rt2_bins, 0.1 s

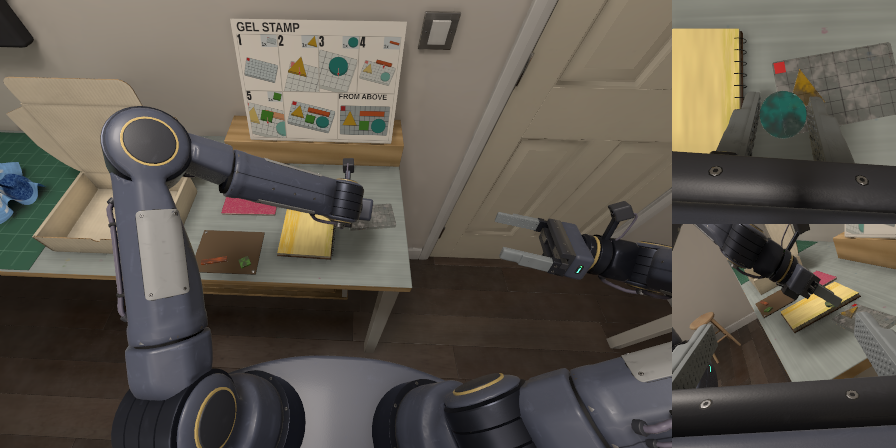R 373 -298 210, 29 95 -7, 90 -30 -33, 110. L 531 -10 63, 56 -7 -83, -13 -99 0, 37. Base. Camera 45 2 682, 58 3 -81, 5 -100 0

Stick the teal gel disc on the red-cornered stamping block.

0 128 128 128 128 128 128 0 132 111 126 127 129 115 174 128 128 128
